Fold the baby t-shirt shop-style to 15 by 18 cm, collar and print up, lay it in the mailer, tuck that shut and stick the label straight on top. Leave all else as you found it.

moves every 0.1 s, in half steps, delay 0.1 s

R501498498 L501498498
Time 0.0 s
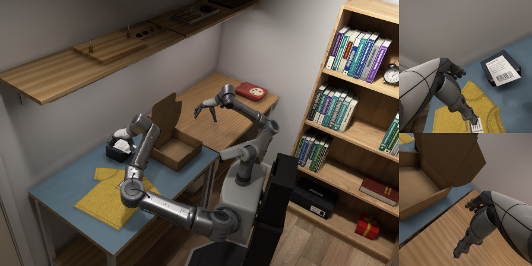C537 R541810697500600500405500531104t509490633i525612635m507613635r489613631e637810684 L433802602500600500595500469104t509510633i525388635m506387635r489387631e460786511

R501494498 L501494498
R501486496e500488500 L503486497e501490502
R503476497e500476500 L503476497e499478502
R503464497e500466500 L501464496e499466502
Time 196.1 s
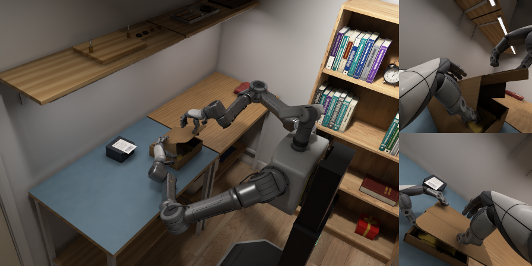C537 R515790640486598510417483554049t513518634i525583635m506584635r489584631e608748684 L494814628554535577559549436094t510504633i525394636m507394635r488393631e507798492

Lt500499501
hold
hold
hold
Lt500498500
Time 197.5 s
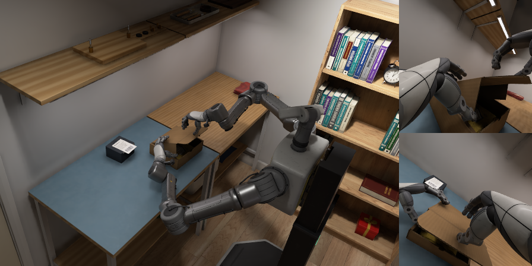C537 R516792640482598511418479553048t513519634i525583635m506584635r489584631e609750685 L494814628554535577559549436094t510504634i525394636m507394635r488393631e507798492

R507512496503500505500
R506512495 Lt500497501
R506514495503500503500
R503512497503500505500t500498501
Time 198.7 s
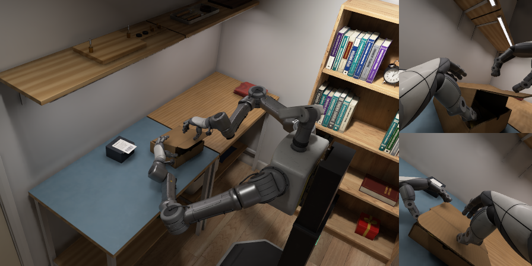C537 R518799639474595517420469552050t513517635i525583635m506584635r489584631e610757685 L494814628554535577559549436093t510504633i525394636m507394635r488393631e507798492

hold
hold
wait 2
R502498501t500500501
hold
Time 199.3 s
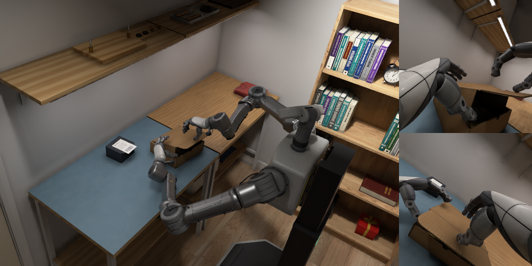C537 R517799639474595517420469552050t513517634i525583635m506584635r489584631e610757685 L494814628554535577559549436094t510504634i525394636m507394635r488393631e507798492

R502498501t500501500
hold
hold
hold
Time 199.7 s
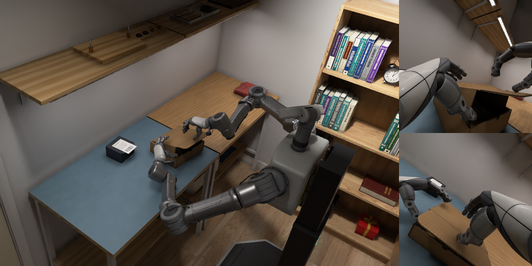C537 R517799639474595517420469552049t513518634i525583635m506584635r489584631e610757685 L494814628554535577559549436094t510504634i525394636m507394635r488393631e507798492

L493494488
L482490476501500502500
L477490470
L481492472501502502500
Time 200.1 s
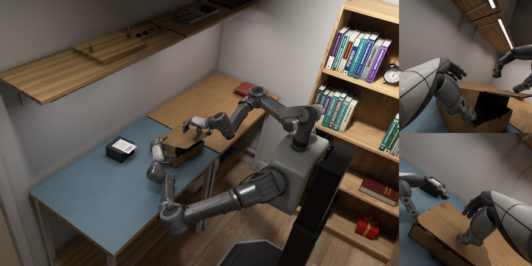C537 R517799639474595517420469552049t513518634i525583635m506584635r489584631e610757685 L491813625554535577559550436094t510504634i525394636m507394635r488393631e507797490

L487490475
L489490480501502502500t500498500i500501500m500502500r500501500
L493490481504506507500m500501500r500503500
L497490482509510513500t500493501i499503500m500502500r500506500
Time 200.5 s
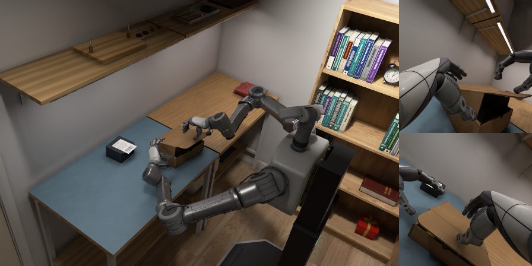C537 R517799639474595517420469552049t513518634i525583635m506584635r489584631e610757685 L488811620554535576556552436091t510502634i525395636m507395635r488394631e505791486

L501490484510510515500t500497500i500502500m500503500r500502500
L501490484508510515500t501496500i500504500m500505500r500504500
L503490484509510513500t500497500i500504500m500505500r500504500
L503490484511510514500t501496500i500504500m500505500r500505500
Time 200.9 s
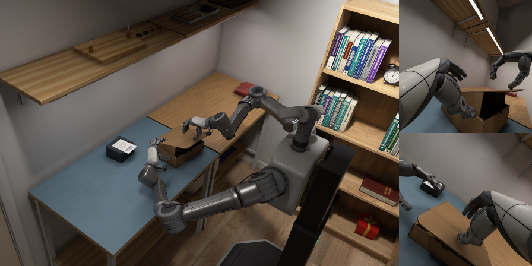C537 R517799639474595517420469552049t513518634i525583635m506584635r489584631e610757685 L487809617556536575546561436083t511498634i525398636m507399635r488399631e504790486

L506492485510510515500t501496500i500504500m500505500r500505500
L506490485508510515500t501496500i500504500m500505500r500505500
L508490486508510515500t501496500i500504500m500505500r500505500
L508490488511512514500t501496500i500504500m500505500r500505500
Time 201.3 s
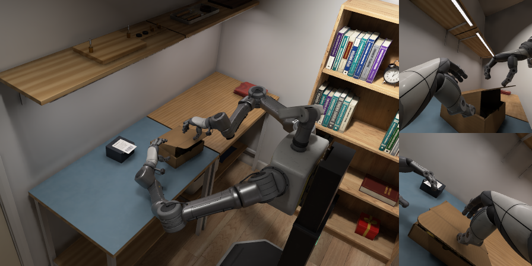C537 R517799639474595517420469552049t513518634i525583635m506584635r489584631e610757685 L488808613557537573533571438071t512492634i525404636m507406635r489406631e504788486

L509490490511512514500t501496500i500504500m500505500r500504500
L511492491508510515500t501496500i500504500m500505500r500504500
L511494493508510515500t501496500i500504500m500504500r500504500
L512494493509510513500t501496500i500504500m500504500r500505500
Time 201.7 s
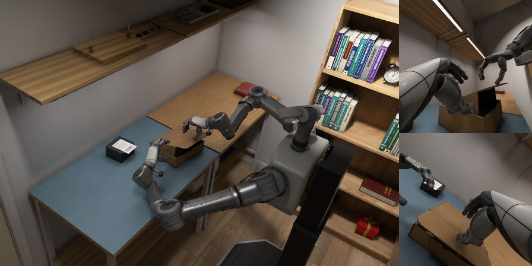C537 R517799639474595517420469552049t513518634i525583635m506584635r489584631e610757685 L490807611558539571522577440062t512488634i525408636m507411635r489410631e503787487

L514494496509510513500t501496500i500504500m500504500
L514494496509510513500t501496500i500505500m500504500r500504500
L517494499509510513500t501496500i500505500m500504500r500503500
L521494500509508513500t501496500i500505500m500504500r500504500
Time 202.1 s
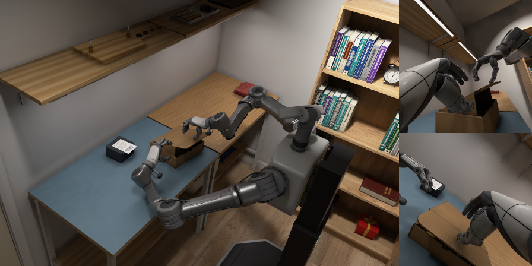C537 R517799639474595517420469552049t513518634i525583635m506584635r489584631e610757685 L492806610560540569508583445051t513483634i525415636m507417635r489416631e503787490

L521494498509508513500t501496500i500505500m500503500r500504500
L523494499507510512500t501496500i500505500m500504500r500504500
L523494499507510512500i500505500r500503500
L523494501509510513500t501497500i500505500m500504500r500504500
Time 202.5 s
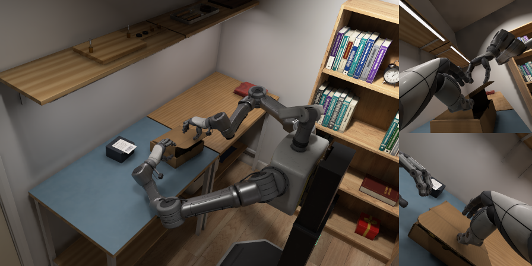C537 R517799639474595517420469552049t513518634i525583635m506584635r489584631e610757685 L497805610560542568497586449041t514478634i525421636m507421635r489421631e502787491

L523494501509508513500t501497500i500504500m500503500
L523496501509508513500t501497500i500504500m500504500r500504500
L521496500509510513500t501497500i500503500m500504500r500504500
L516496501507510512500t501497500i500504500m500504500r500504500
